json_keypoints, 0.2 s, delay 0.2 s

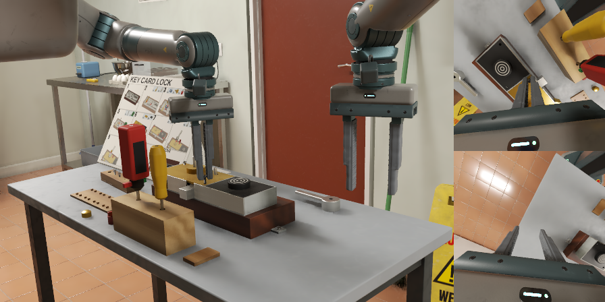R 516 -313 143, 0 0 -100, -34 94 0, 56. L 460 59 106, 0 0 -100, -87 50 0, 8. Base. Camera -210 -780 417, 64 73 -24, 74 -67 -5
{"right": {"points": [515.7, -313.2, 262.9, 528.9, -348.9, 142.9, 503.1, -277.0, 143.0]}, "left": {"points": [460.1, 58.8, 225.7, 448.3, 66.1, 105.7, 472.4, 52.2, 105.7]}, "base": [0.0, 0.0, 0.000]}

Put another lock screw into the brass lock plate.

{"right": {"points": [515.0, -313.2, 263.4, 528.2, -349.0, 143.4, 502.3, -277.1, 143.5]}, "left": {"points": [458.9, 58.3, 222.2, 450.4, 63.1, 102.2, 467.7, 53.1, 102.2]}, "base": [-0.2, 0.0, 0.000]}
